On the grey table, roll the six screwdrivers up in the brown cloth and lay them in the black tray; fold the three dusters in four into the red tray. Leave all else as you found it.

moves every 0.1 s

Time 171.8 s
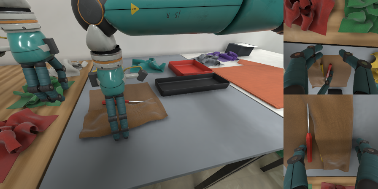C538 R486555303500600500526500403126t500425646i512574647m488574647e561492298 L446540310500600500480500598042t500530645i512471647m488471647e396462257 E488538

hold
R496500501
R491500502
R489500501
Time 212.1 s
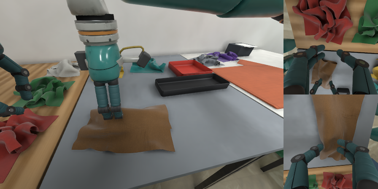C538 R487543297500600500514500401035t500472645i512524647m488523647e562489299 L438533291500600500479500598030t500524645i512477647m488477647e384455243 E488538

R498505497500507500500t500474500i500529500m500530500
R498504498500507500500
R499503499
hold
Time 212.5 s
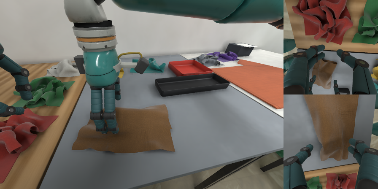C538 R486545296500600500503500400095t500443646i512556647m488555647e561491298 L438533291500600500479500598030t500524645i512477647m488477647e384455243 E488538

R500500500m500502500
hold
hold
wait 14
R500503500
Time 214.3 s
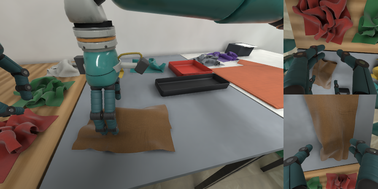C538 R486545296500600500503500400097t500442646i512557647m488557647e561491298 L438533291500600500479500598030t500524645i512477647m488477647e384455243 E488538

R500507500
R500511500
R500513500
R500514499
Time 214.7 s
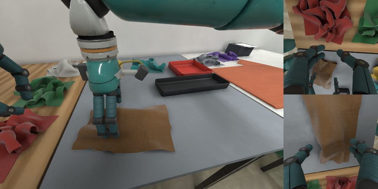C538 R486549296500600500504500400097t500442646i512557647m488557647e561493297 L438533291500600500479500598030t500524645i512477647m488477647e384455243 E488538

R500514499
R500512500
R500510500
R500507500
